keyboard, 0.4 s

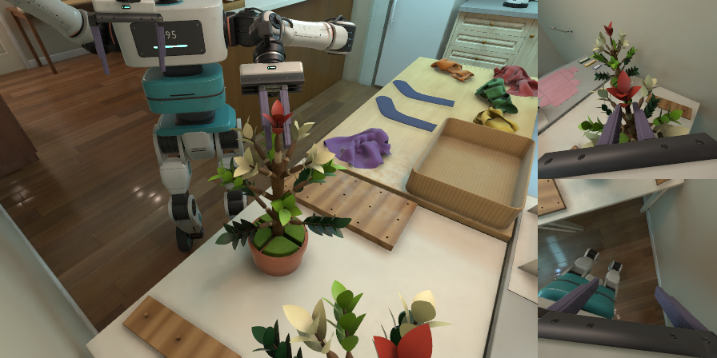R -364 266 784, -18 98 7, -88 -12 -46, 128. L 12 320 489, 8 61 -79, -99 -1 -11, 25. Base. Camera 694, -1 65 76, 100 2 0

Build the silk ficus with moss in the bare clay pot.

L> a5 r30 w40 i1
